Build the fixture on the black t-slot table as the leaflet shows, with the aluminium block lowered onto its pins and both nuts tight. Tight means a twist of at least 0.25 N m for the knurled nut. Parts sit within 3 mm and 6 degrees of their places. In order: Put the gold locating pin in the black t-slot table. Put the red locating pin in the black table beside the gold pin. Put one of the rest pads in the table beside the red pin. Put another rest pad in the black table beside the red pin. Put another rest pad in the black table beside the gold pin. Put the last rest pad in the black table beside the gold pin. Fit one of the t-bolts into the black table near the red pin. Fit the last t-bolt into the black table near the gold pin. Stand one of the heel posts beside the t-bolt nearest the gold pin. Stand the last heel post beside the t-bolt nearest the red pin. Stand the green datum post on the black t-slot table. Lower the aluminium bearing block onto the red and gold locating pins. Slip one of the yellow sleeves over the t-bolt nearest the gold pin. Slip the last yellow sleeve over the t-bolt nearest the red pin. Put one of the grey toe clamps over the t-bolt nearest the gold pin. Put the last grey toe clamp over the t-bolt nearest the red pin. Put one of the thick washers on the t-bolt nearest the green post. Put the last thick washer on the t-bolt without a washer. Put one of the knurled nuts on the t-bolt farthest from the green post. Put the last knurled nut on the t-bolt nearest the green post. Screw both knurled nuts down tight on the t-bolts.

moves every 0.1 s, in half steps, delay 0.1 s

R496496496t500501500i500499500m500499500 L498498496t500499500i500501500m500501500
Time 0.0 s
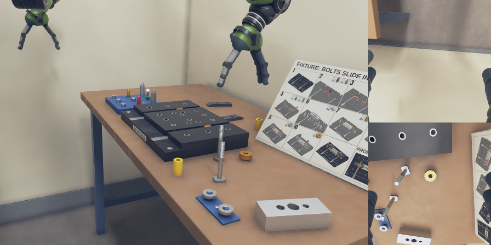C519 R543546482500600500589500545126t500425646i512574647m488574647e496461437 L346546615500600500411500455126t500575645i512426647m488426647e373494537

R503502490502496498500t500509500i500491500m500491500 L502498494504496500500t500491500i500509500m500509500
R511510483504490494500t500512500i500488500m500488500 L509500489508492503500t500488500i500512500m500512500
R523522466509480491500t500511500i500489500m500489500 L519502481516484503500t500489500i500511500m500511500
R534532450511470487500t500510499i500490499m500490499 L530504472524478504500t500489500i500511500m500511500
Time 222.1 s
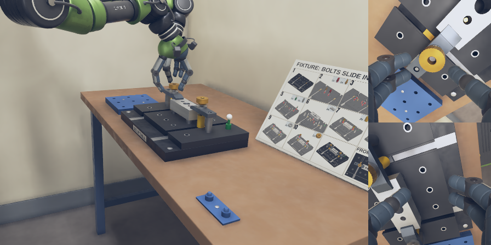C519 R493556498498600499404498471044t500469645i512531647m488530647e424499425 L493557544507599514459516410044t500531645i512470647m488470647e415485528

R616480508502460506500m500501500
R604496505502464506500t500499501m500501500
R586512504500470506500
R554526502498480504500
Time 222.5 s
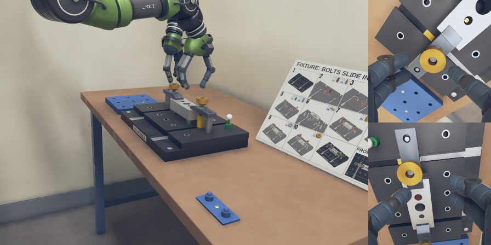C519 R511554500494600498412494452044t500469645i512530647m488530646e435497432 L493557544507599514459516410044t500531645i512470647m488470647e415485527

R530530502496488504500
R512524501493494508500
R504516502491498511500
R500508502491500509500
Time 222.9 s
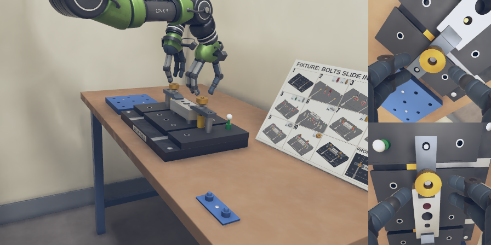C519 R517559500491599495416489446044t500469646i512530647m488530646e441494437 L493557544507599514459516410044t500531645i512470647m488470647e415485527

hold
R498500500498500502500
hold
hold
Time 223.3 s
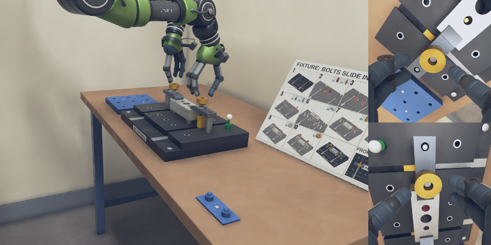C519 R517559501487599491417484447044t500469646i512530647m488530646e444493439 L493557544507599514459516410044t500531645i512470647m488470647e415485527

hold
R498500498504500496500 L498502498500494500500
R498504498509500491500 L498508498500486500500
R496514496513500487500 L500514498500474500500
R496524496513500485500 L498518498500466500500
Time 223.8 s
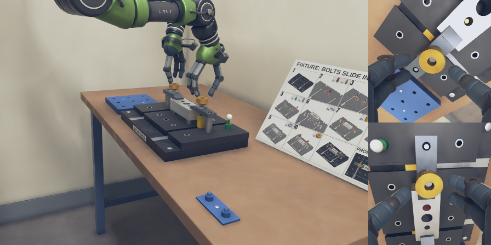C519 R517560501490599494417488446044t500469646i512530647m488530646e443493438 L493558544506599514462516409044t500531645i512470647m488470647e415485527

R496528496504500494500 L498520498500462500500
R498524498496500504500 L498520498500464500500
R500518500489500511500 L498526498500472500500
R500512502489500513500 L500530500500482500500
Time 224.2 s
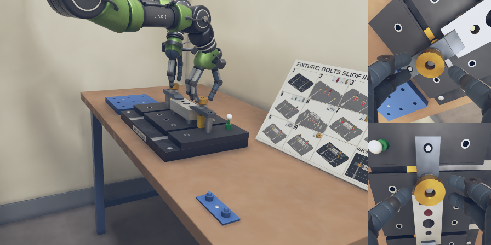C519 R517564500492600496416491446044t500469646i512530647m488530646e441494436 L493562544503599515481516403044t500531645i512470647m488470647e414486528

L500524500
R498500500496500506500
hold
hold
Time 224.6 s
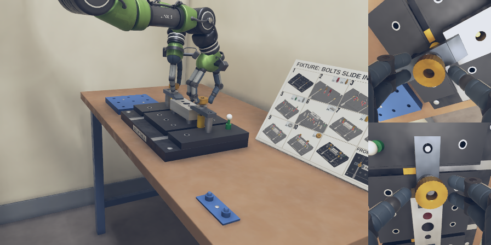C519 R517565501487599492417485447044t500469646i512530647m488530646e445493439 L494565544502599515487515402044t500531645i512470647m488470647e415485528

L496498498
hold
hold
hold
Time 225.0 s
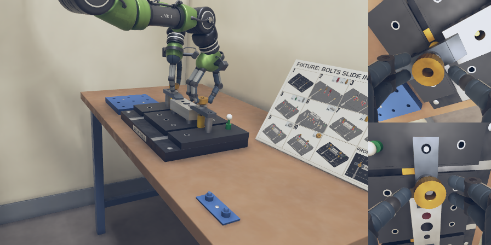C519 R517565500487599492417484447044t500469646i512530647m488530646e445492440 L493565544502599515487516402044t500531645i512470647m488470647e414485528

L498498500
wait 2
Rt500505500i500495500m500496501 Lt500496501i500505500m500506500
hold
Rt500505500i500495500m500495500 Lt500496500i500505500
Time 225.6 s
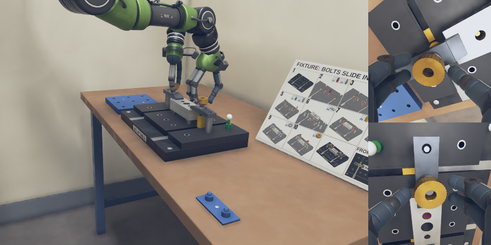C519 R517565500487599492417484447042t500470646i512529647m488530646e445492439 L493565544502599515487516402043t500530645i512471647m488471647e414485528

Rt500505500i500495500m500494500 Lt500495500i500505500m500506500
Rt500505500i500495500m500494500 Lt500494500i500505500m500505500
Rt500501500i500494500m500495500 Lt500499500i500505500m500506500
Rt500504499i500497499m500497499 Lt500497499i500503499m500503499
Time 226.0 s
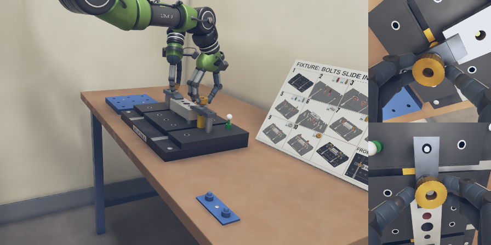C519 R517565501487599492417484447032t500475646i512523647m488524647e445492440 L493565544502599515487516402032t500526646i512476647m488477647e414485528

Rt500510497i500494498m500493498 Lt500491497i500507498m500507498
R498500498500514500500t500516494i500491496m500490496 L496500500500514500500t500484494i500510496m500510496
R500498498500538500500t500517494i500489496m500489496 L496500500500540500500t500483494i500511496m500511496
R498498496500570500500i500488496m500488496 L496498500500574500500i500512496m500512496
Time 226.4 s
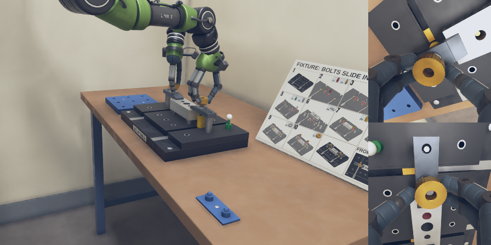C519 R517565500487599492417484447030t500476646i512522647m488523647e445492440 L493565544502599515487516402030t500525645i512477647m488478647e414485528

R498498496500602500500 L496498500500604500500
R498498496500622500500m500487496 L494498502500626500500
R498498496500634500500 L494498502500638500500
R498498496500638500500 L494498502500642500500
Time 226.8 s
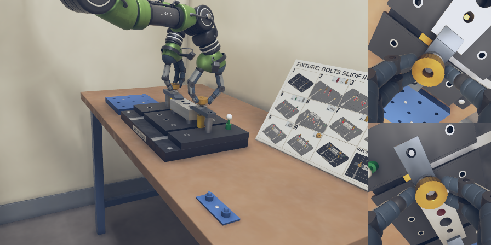C519 R517565500484599499402484491028t500477645i512522646m488523646e446492441 L493566544510599513441516421029t500524645i512477646m488479647e418483528

R498498496498640500500 L496498502500642502500
R496498496498640500500 L496498502500642502500
R496498496498638500500 L496498502500642502500
R496498498498638500500 L498498502500644500500
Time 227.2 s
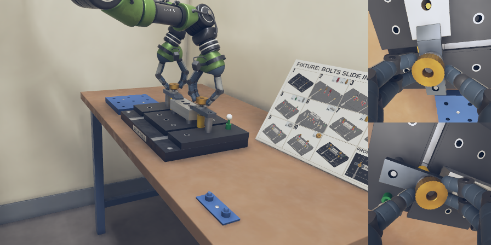C519 R517566500487599511424483562028t500477645i512522646m488523646e449489446 L493566545516599502402516486029t500524645i512477646m488479647e421481526

R496498498498638500500 L498498502502644500500
R496498498498638500500 L498498502502644500500
R494498498500638502500 L500498502502644500500
R494498498500638502500 L500498502502644500500
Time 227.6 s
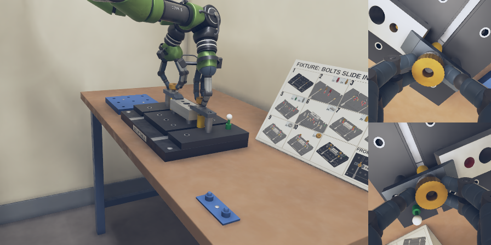C519 R516566500499599516489484598028t500477645i512522646m488523646e454485450 L493566545513599490422516560029t500524645i512477646m488479647e418484523

R494498500500638502500 L500498502502642500500
R496498500500638502500 L500498500502642500500
R496498502500638502500 L500498500502642500500
R496498502500638502500 L500498498500644498500
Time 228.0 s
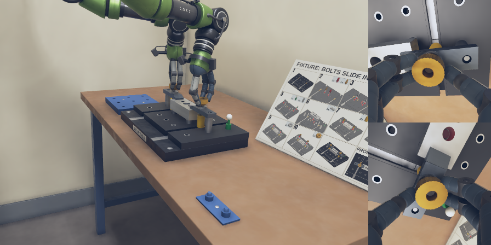C519 R516566500510599513560484578028t500477645i512522646m488523646e459482452 L493566545502599484488516598029t500524645i512477646m488479647e412488521

R496498502500640502500 L500498498500644498500
R496498502500640500500 L500498498500640498500
R498498502500640500500 L500498498500636498500
R498498500502638500500 L500498498500610498500
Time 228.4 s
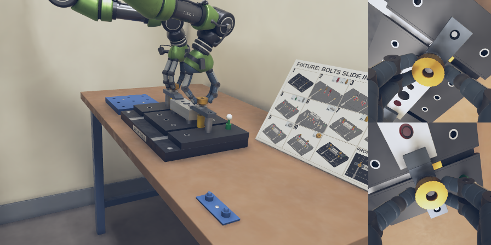C519 R516566500516599502598484514028t500477645i512522646m488523646e460482449 L494566545489599488562516577029t500524645i512477646m488479647e405491521

R500498500502638500500 L500498498500570498500
R500498502502638500500
R500498502502638500500 L498498500498510498500
R500498502502638500500
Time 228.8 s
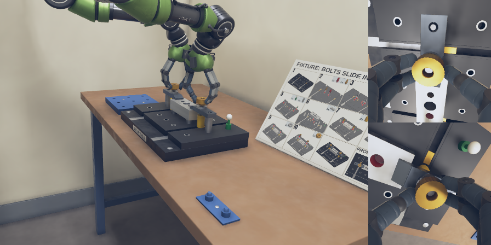C519 R516566500513599490580484442028t500477645i512522646m488523646e456486445 L494566545485599495591516539029t500524645i512477646m488479646e403492521

R500498500502638500500
R502498500502640500500
R502498500500640498500
R502498498500636498500
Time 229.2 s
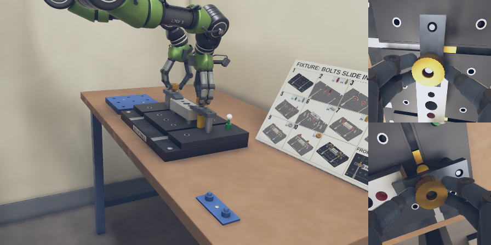C519 R516566501502599484517484403028t500477645i512522646m488523646e451490441 L494566545486599494591516538029t500524645i512477646m488479646e403492522

R500498498500632498500
R500498500502606498500
R500498500502568498500
hold
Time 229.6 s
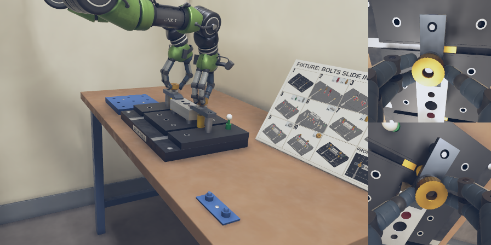C519 R517566500491599487448484416028t500477645i512522646m488523646e446492439 L494566545486599494591516538029t500524645i512477646m488479646e403492522

hold
Lt500486496i500513496
hold
Rt500511497i500491497m500490497 Lt500489497i500510497m500509497
Rt500504499i500497499m500497499 Lt500496499i500503499m500503499
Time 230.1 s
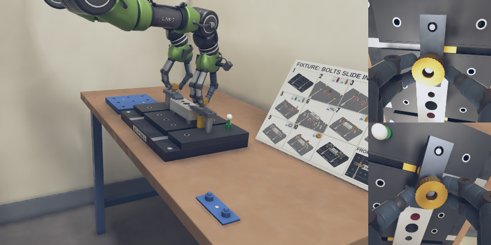C519 R517566501490599489437485424029t500476645i512522646m488523646e446492439 L494566545486599494591516538030t500524645i512477646m488478646e403492522

Rt500499500i500501500m500501500 Lt500501500i500499500m500499500
Rt500498500i500502500m500502500 Lt500502500i500498500m500498500
R498498500t500497500i500503500m500503500 Lt500503500i500497500m500497500
Rt500496500i500504500m500504500 L498498498t500504500i500496500m500496500
Rt500495500i500505500m500504500 Lt500504500i500496500m500494500
Rt500497500
hold
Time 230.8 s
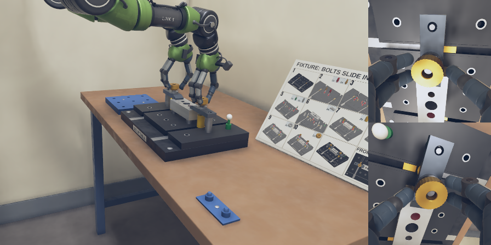C519 R517566501490599489437485424039t500471645i512527647m488528647e446492439 L494566545486599494591515538040t500529645i512472647m488473647e403492522

hold
R498498498500496500500 L498498500500496500500
R496498500500474500500t500499500 L496498500500474500500
R496498500500446500500 L496498502500446500500
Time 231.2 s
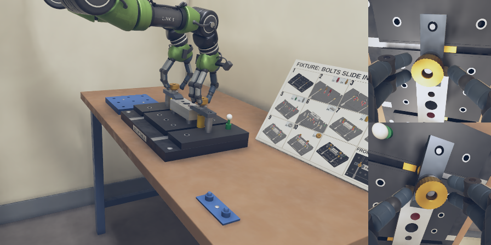C519 R517566501490599488438485423042t500470645i512529647m488529647e446492439 L494566545486599494591516539043t500531645i512471647m488470647e403492522

R494498500500412500500 L496498500500412500500
R496498500500388500500 L496498502500388500500
R496498500500372500500 L496498502500372500500
R496498500500364500500 L496498502502364500500
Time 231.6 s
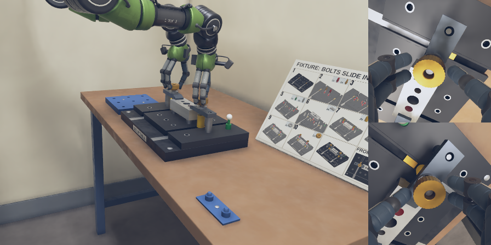C519 R516566500496599484480484403043t500469645i512529647m488529647e447492439 L493566545490599487563516576043t500531645i512471647m488470647e404492521

R496498502502362500500 L498498502502362500500
R494498500502362500500 L496498502502362500500
R494498500502362500500 L496498502502362500500
R494498498502362500500 L494498500502362502500
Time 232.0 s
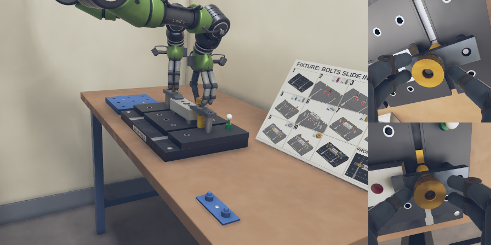C519 R516566500509599486552484416043t500469645i512529647m488530647e452489442 L493566545502599484492516598043t500531645i512471647m488470647e409489521

R496498498500362500500 L494498498502362502500
R496496496500362502500 L494496498500362502500
R496498496498362502500 L494498498500362500500
R496496496498362502500 L496496498500362500500
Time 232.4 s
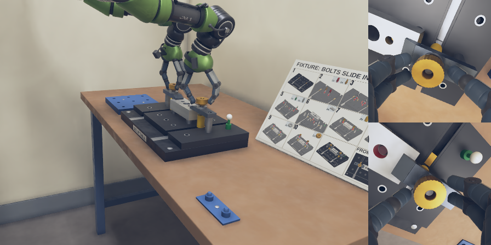C519 R516566500516599497596484476043t500469645i512529647m488530647e457485446 L493566545512599490426516565043t500531645i512471647m488470647e416485523

R496498496500362500500 L496498498500362502500
R496498496500362500500 L496498496500362502500
R498498496500362500500 L496498496500362502500
R498498496498362500500 L496498496500362500500
